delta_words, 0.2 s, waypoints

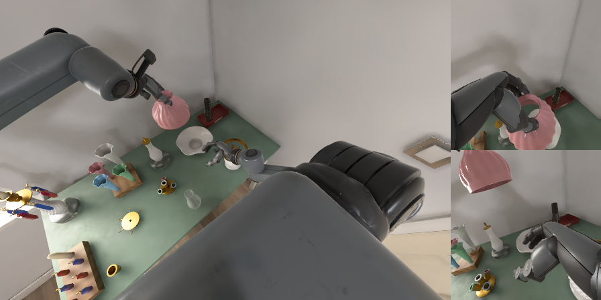R -81 580 342, -79 60 -13, -20 -5 98, 55, tips 17 11 124, 27 82 125, 6 82 125, -13 40 66. L -211 327 432, 39 86 31, 61 1 -79, 54, tips 17 -9 124, 27 -80 125, 6 -78 125, -14 -43 56. Base. Camera 774, 0 84 54, 100 0 0

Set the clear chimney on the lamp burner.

R left 1 up 3 near 45 tipnear 1 ccw 9 open 1t500500500i500500500m500500500r500500500 L up 1 close 15t501485499i499507499m500507498r500500500 B500500500
